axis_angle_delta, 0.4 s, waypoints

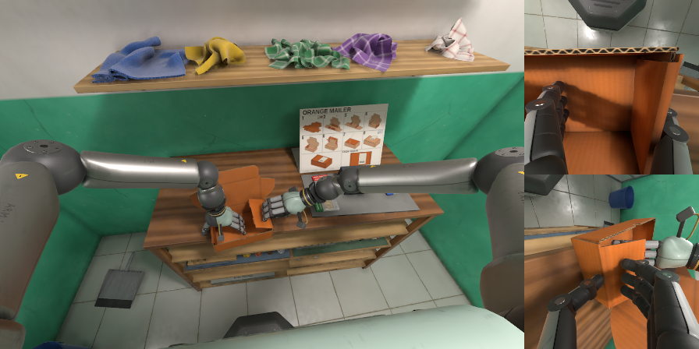R 488 -80 882, 5 77 -63, -9 64 77, 25, tips 0 -20 144, 23 23 146, 0 22 147, -23 20 147. L 480 96 817, 1 -1 -100, -5 100 -1, 126, tips 0 75 145, 23 -74 147, 0 -74 147, -23 -74 147. Base. Head -7 48. Camera 131 -11 1506, 66 -8 -74, -12 -99 0

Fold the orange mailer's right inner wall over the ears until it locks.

right position: 0.1 1.7 -0.3; rotation: -0.99 -0.13 -0.03 14.4; gripper: 4.2; thumb: 0.0 -1.2 0.0; index: 0.0 0.6 0.1; middle: 0.0 0.5 0.0; ring: 0.0 0.7 0.0
left position: -0.7 0.1 -1.3; rotation: 0.90 0.23 -0.38 4.2; gripper: 11.7; thumb: 0.0 -0.2 0.1; index: 0.0 1.3 0.4; middle: 0.0 0.7 0.3; ring: 0.0 0.3 0.1
base: 0.0 0.0 0.0
